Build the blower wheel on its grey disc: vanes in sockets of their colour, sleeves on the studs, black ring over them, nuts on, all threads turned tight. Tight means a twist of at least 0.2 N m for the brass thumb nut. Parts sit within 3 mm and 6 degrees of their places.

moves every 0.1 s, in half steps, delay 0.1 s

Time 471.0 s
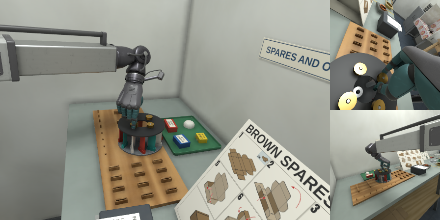C525 R481595416499600500492500400004t513530622i516565622m507533570r492529564l483531556e460542428

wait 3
R501496498
hold
hold
R501498498t504510497i501491498
Rt501503499i500497499
Rt500499500i500501500r500499500
Rr500500499
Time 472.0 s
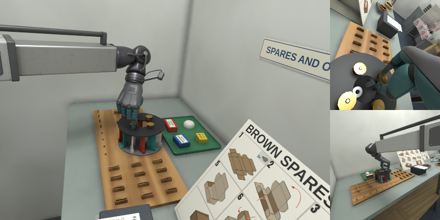C525 R480595416499600500492500400005t514529622i516566622m507533570r492529564l483531556e460542428

Ri500501500r500500499
Rt500499500i500501500r500501500
Rt500497500i500503500
hold
Rt501497500m500500503r500500502l500500502
Rt500497500i499502500m500500507r499500503l500499505
Rt501498500m500502509r499499506l500500509
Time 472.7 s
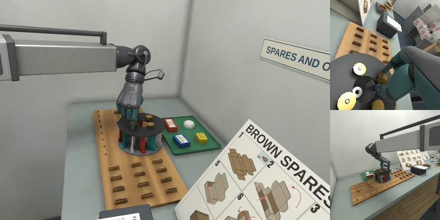C525 R480594416499600500492500400011t514525622i516570623m507533570r493529565l483531557e460542428

Rm500501506r499501508l500500505
Rm499503510l500500505
Rr500502505l500500504
Ri500501500l500501503
Rl500501503
